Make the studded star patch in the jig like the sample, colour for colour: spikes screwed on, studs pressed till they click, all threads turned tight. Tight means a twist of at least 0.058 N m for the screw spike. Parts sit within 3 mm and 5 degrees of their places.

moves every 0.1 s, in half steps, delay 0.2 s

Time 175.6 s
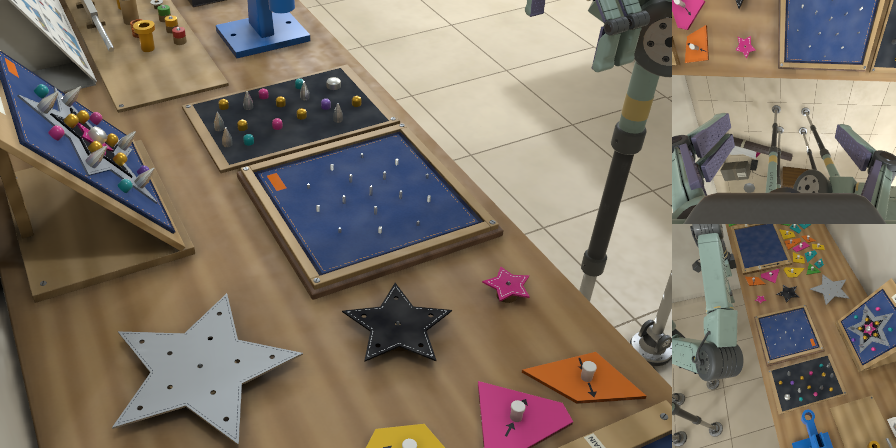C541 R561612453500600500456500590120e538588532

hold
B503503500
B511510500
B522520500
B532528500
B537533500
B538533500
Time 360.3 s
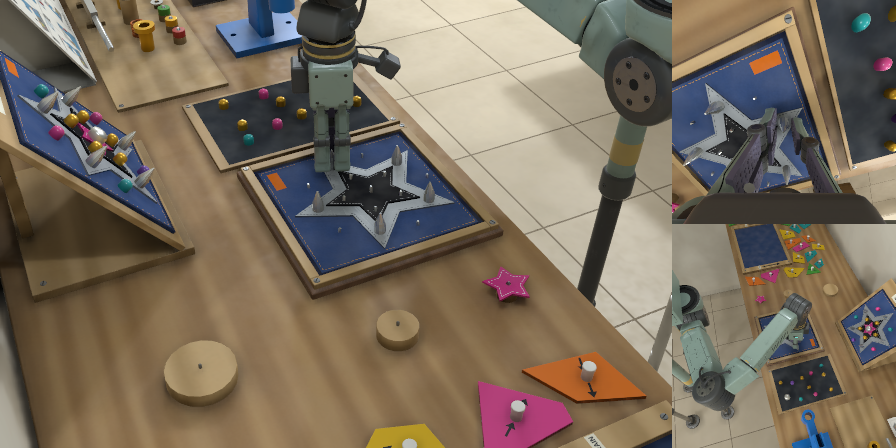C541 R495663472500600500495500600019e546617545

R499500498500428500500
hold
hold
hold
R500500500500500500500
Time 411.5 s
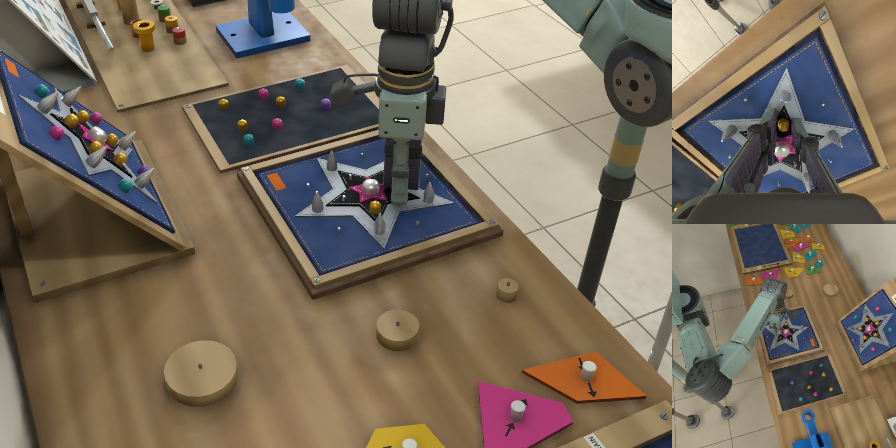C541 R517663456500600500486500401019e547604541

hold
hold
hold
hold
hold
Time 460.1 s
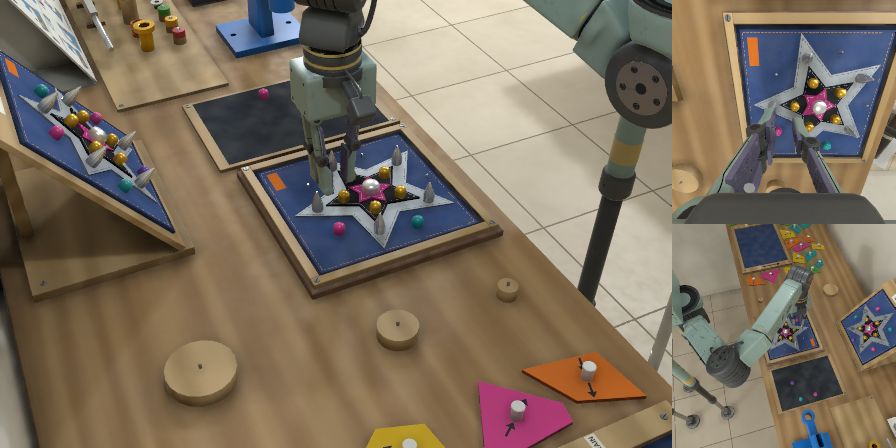C541 R496653450500600500591500542021e536602530

R493502619
R492506624
R492508624
R493514619
R492516609
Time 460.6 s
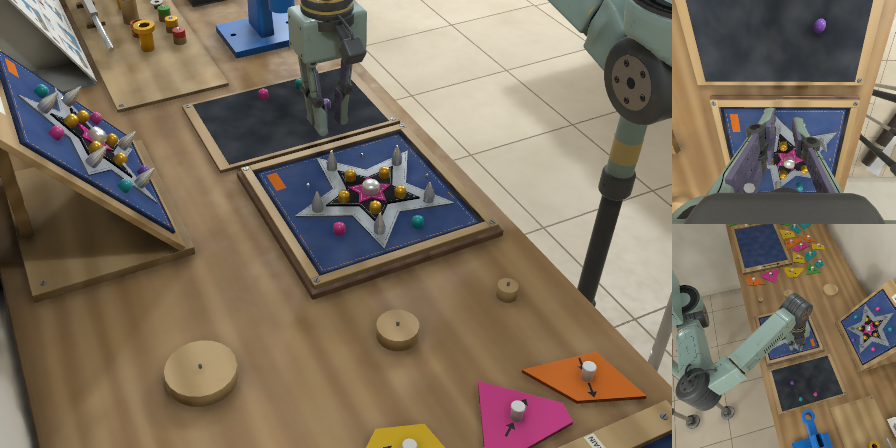C541 R494653484500600500591500542021e553608547

R493522594e549510525
R494526581e546488515
R497530557e535490510
R498530534e519504509
R498520515
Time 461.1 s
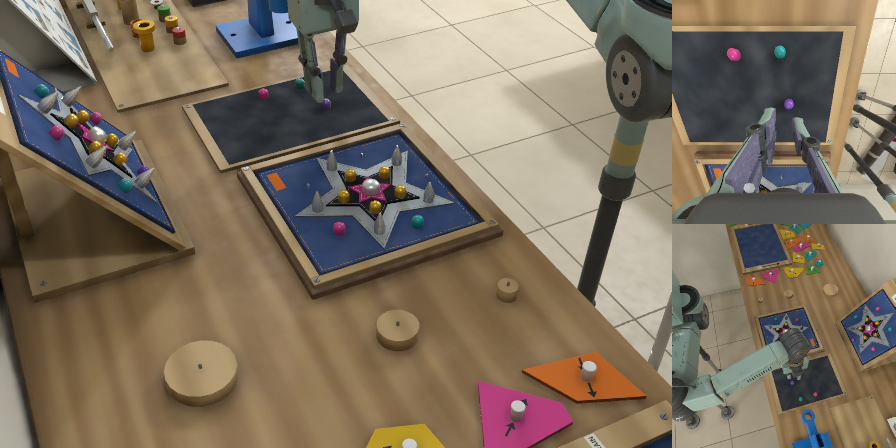C541 R492659510500600500591500541021e568612556

R500508506
R500500500
hold
R499502498
R500512500
R500522500
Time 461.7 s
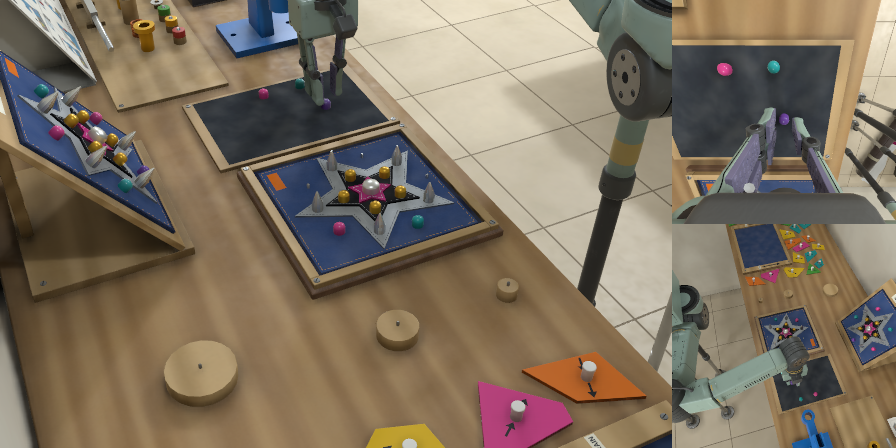C541 R492662513500600500591500542021e570613557

R500522500
R500514500
hold
R500502500
R500500500500500500487
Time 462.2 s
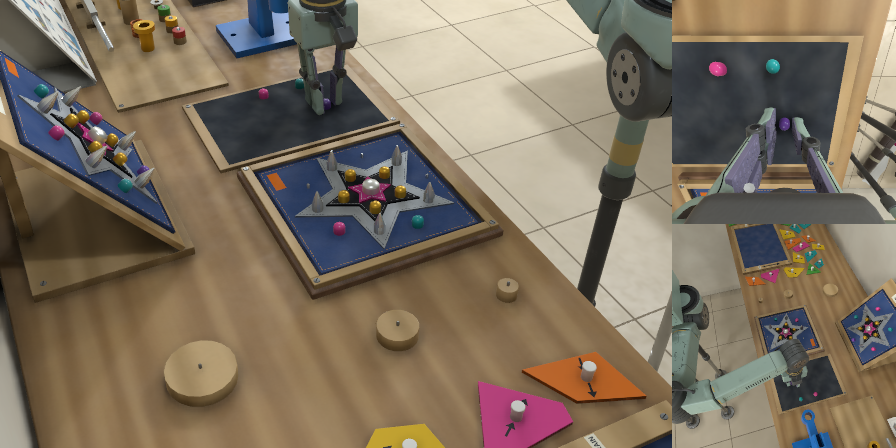C541 R492666513500600500591500542021e570615557

hold
hold
hold
hold
hold
